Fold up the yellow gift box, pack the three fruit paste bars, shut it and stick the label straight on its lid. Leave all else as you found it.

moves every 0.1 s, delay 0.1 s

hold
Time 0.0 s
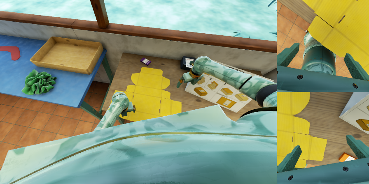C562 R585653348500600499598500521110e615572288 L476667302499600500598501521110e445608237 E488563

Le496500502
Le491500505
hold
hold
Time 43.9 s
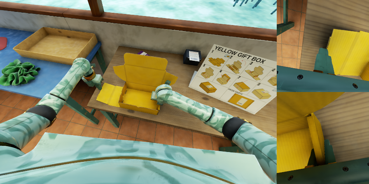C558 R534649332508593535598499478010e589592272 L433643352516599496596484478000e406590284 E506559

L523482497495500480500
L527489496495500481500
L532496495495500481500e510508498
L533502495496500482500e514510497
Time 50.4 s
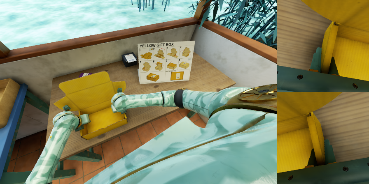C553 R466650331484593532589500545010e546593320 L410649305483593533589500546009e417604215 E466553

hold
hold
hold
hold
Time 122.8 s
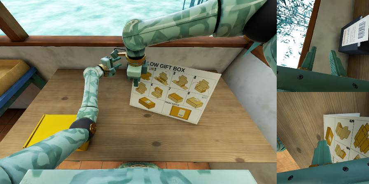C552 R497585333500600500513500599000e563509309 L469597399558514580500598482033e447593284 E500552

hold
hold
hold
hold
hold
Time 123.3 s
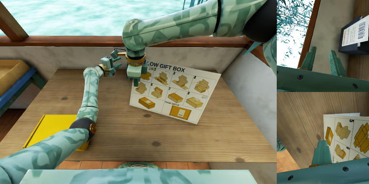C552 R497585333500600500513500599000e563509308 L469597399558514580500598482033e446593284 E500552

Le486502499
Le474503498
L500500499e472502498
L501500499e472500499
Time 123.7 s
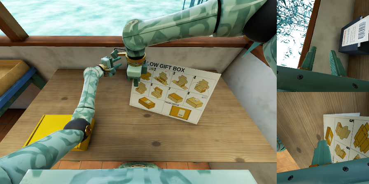C552 R497585333500600500513500599000e563509308 L469597400558515580499598482033e441594283 E500552

Le472498501
L500500498e473495502
L506506494500498500500e481500496
L518515486500495501500e498511485
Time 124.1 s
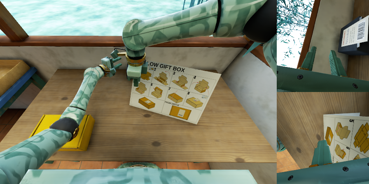C552 R497585333500600500513500599000e563509308 L469597399557515581499598483033e429593283 E500552

L527522479500492502500e518520476
L530522478501491502500e535522471
L529521479501491501500e545519470
L528523479500491501500
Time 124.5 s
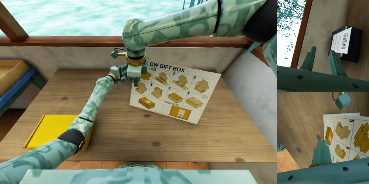C552 R497585333500600500513500599000e562509309 L481607391547516587499599483033e435600274 E500552

L521519483500492502500
L510508492
hold
L499500500
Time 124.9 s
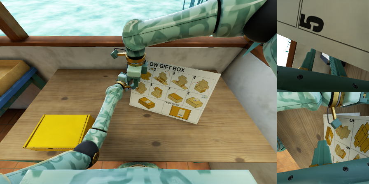C552 R497585333500600500513500599000e562509309 L488613386539516590499598483033e450604265 E500552

hold
hold
L503511506
L505522514
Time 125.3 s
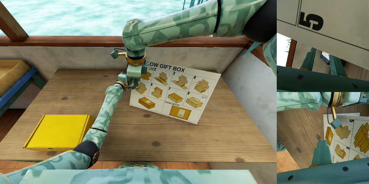C552 R497585333500600500513500599000e562509309 L488613386539516590499598483033e450604265 E500552

L505522517
L505517517
L505509516
L505503515
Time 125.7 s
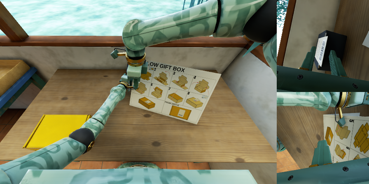C552 R497585333500600500513500599000e563509308 L491622393539516591499599483033e445599275 E500552

L503500509
hold
hold
L500499499500500500467
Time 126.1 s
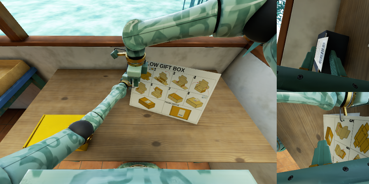C552 R497585333500600500513500599000e563509308 L492622397539516590499599483033e444595282 E500552

hold
hold
hold
hold
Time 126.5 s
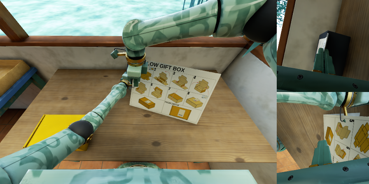C552 R497585333500600500513500599000e563509309 L492621397539515591499599484000e444595282 E500552

hold
R512506510500501500500 L500490496
R523512519500503500500 L498477494
R529513522500504500500 L495467496
R526512521500503500500 L493463500e519503491
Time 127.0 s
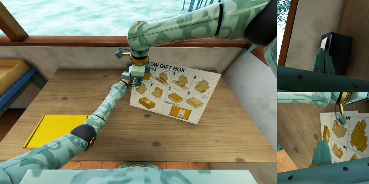C552 R502587337500600500515500599000e566512309 L492617395540516590499599483000e448598277 E500552

R516508514500502500500 L491461507e515497501
L492463511e510492509
L495476508e505494507
L498492502
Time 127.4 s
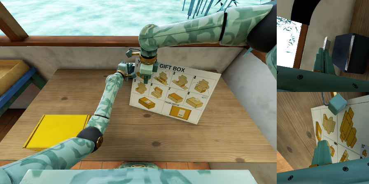C552 R509591343500600500518501598000e570515309 L488601398540517590499598482000e454597277 E500552

hold
hold
hold
hold
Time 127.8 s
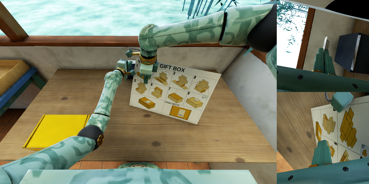C552 R509591343500600500518500598000e570515309 L487599399539517590499598482000e454597277 E500552

hold
R500499500
hold
hold
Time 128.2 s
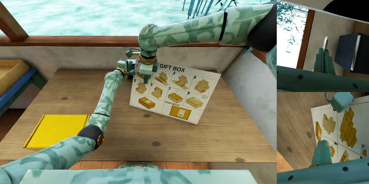C552 R509591343500600500518500598000e570515309 L488599399539517590499598482000e454597277 E500552

R500499499
hold
B499502501
B496506502
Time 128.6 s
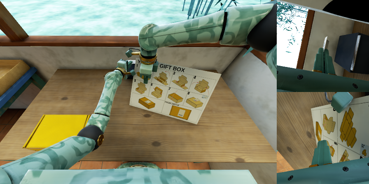C552 R509591343500600500518500598000e570515309 L488599398539517590499598482000e454597277 E500552

B492512505
B487519507
B483526510
B480531512
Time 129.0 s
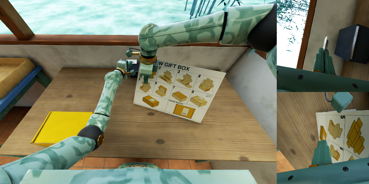C552 R509591343500600500518500598000e572515310 L487599398539517590499598482000e455597278 E500552

B477535514
B474538515
B473541515
B472543516
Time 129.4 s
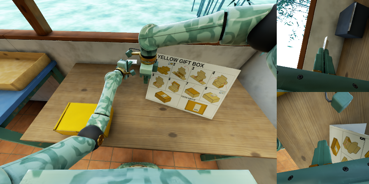C552 R509591343500600500518500598000e573515310 L487599398539517590499598482000e457597279 E500552

B472543517
B472542517
B472541516
B474539515
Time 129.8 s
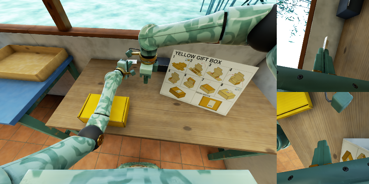C552 R509591343500600500518500598000e573515310 L488599398539517590499598482000e457597279 E500552

B477534513
B480530512
R501500500 B484524510
B488519507
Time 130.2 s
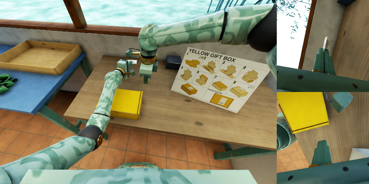C552 R509591343500600500518500598000e572515310 L488599399540516590499598483000e456597279 E500552

B492513504
B496506502
hold
hold
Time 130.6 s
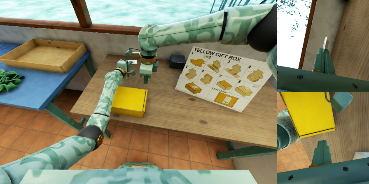C552 R509591343500600500518500598000e571515309 L488599399540516590499598483000e454597278 E500552

hold
hold
hold
hold
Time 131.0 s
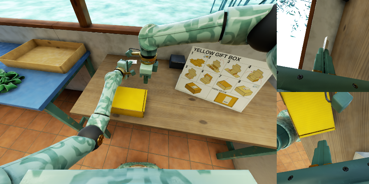C552 R509591343500600500518500598000e570515309 L488599399539516590499598483000e454597277 E500552

L500500479500501500500
L498501458501502500500
L497501449501503500500
L498501450501503499500e488520457
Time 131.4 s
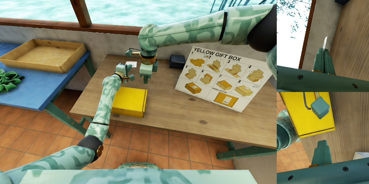C552 R509591343500600500518500598000e570515309 L487600387541516590499599483000e454602269 E500552

L499503450501503499500
L499502450501503500500
L498501450501503500500e480511457
L498502449501503500500
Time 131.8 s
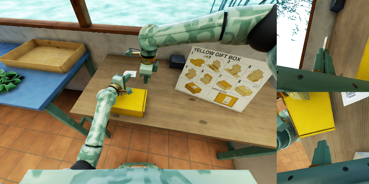C552 R509591343500600500518500598000e570515309 L486601366544515588498599484000e450609250 E500552

L498502450501503499500
L498502450501503499500
L498502450501503500500
L498502453501503500500e484495456
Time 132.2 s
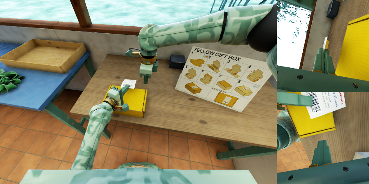C552 R509591343500600500518500598000e570515309 L485602344547514587498599485000e442611231 E500552

L499501470
hold
hold
hold
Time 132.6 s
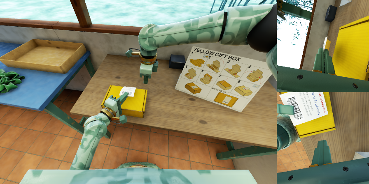C552 R509591343500600500518500598000e570515309 L484602334549514586498599486000e438610218 E500552

L500499499
hold
R493505502 L500505499500501500500
R479516506 L498515498500502500500
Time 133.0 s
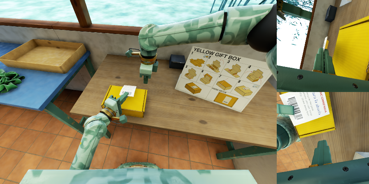C552 R509591343500600500518500598000e570515310 L484602334549513586498599486000e438610219 E500552

R469524508 L497520497500502499500
R466526509500499500500 L497519496
R467526509 L499516495
R469527508 L499515495
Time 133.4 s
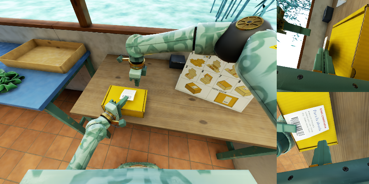C552 R496601346500600499517501599000e558523311 L484610333551513585498599486000e430609219 E500552

R475529506 L499514495
R485530504 L499514496
R494528502 L500511497
R499523501
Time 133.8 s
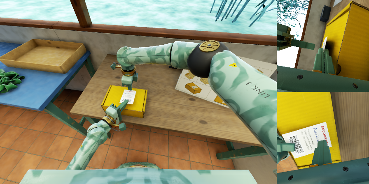C552 R487614349500600499517501599000e545535311 L483617331551513585498599486000e426609218 E500552

R500517500
R500512499 L500500499
R500507500
hold
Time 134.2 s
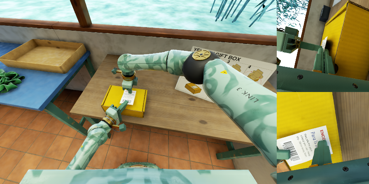C552 R487620349500600500517500599000e543540310 L483617331551513585498599486000e425608218 E500552

hold
L500498499500500500510
R500503500 L500497499500501500513
L500497499
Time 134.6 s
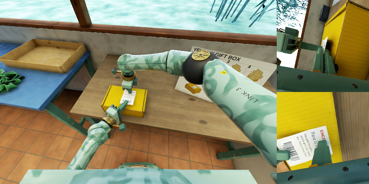C552 R487620349500600500517500599000e543541310 L483617331551513585497599486013e426609218 E500552

L499498498500500499500
L495498491
R500502499 L490499483
R500498496e502493501 L486498478
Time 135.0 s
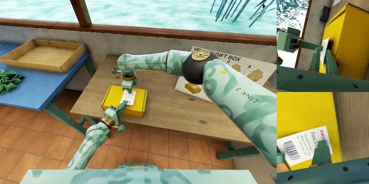C552 R487620349500600500517500599000e542541310 L481616329552513585498599486013e424608217 E500552

R499494490 L483496476500500500505
R497494480 L476491480
R495498473 L469486487500500500514e469485488
R497504481 L465483496e466485496
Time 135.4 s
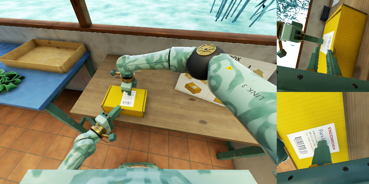C552 R486619343500600500517500599000e544537311 L472614320551513585497599486031e415603208 E500552

R499509493 L464482503500500500515e465484503
R500507499 L464482506e463481506
R500502499 L464482506501500500515e463479506
R499498496 L464482506
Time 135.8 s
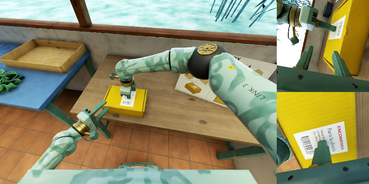C552 R485621340500600500517500599000e545537311 L456606321552513585497599486060e399595208 E500552

R498494490 L467482505500500500508
R497493480 L480489502
R496497473 L493495501
R497505481
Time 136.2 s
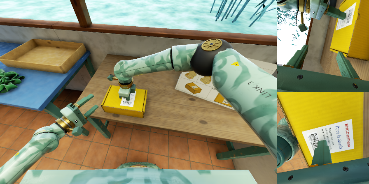C552 R484619333500600500517500599000e546534311 L445600322552513584497599486070e385585211 E500552

R499509493
R500507499
R501500500500500500510
R503485499500500500508
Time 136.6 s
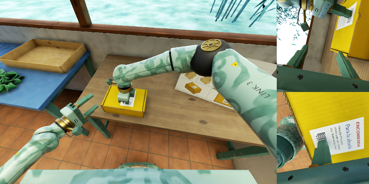C552 R484621330500600500517500599000e546534311 L445599322552513585497599486070e385585211 E500552

R508469499500500500512e511474501
R522466494
R536473490500500500529
R545478488
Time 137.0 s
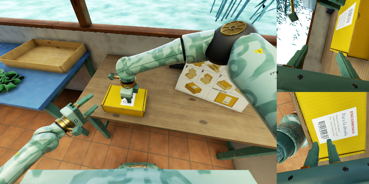C552 R491609328500600500517500599035e552525311 L445599322552513585497599486070e385585211 E500552

R547480488499500500530
R547481488
R544483488 L500500499
R528489491
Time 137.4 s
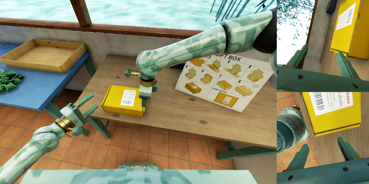C552 R510601323499600500517500599070e572516309 L445599322552513585497599486070e385585211 E500552

R511496496
hold
hold
R500500500
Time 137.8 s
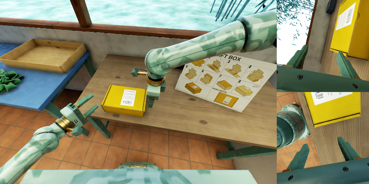C552 R515599322500600500517500599070e580513307 L445600322552513585497599486070e385585211 E500552

hold
hold
hold
hold
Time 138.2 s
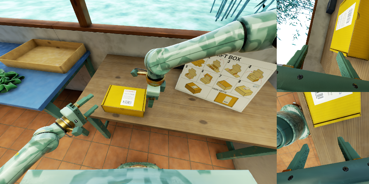C552 R515599322500600500517500599070e579513307 L445599322552513585497599486070e385585211 E500552

hold
hold
hold
hold
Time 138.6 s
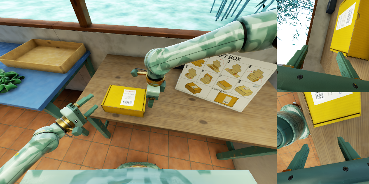C552 R515599322500600500517500599070e579513307 L445599322552513585497599486070e385585211 E500552

done
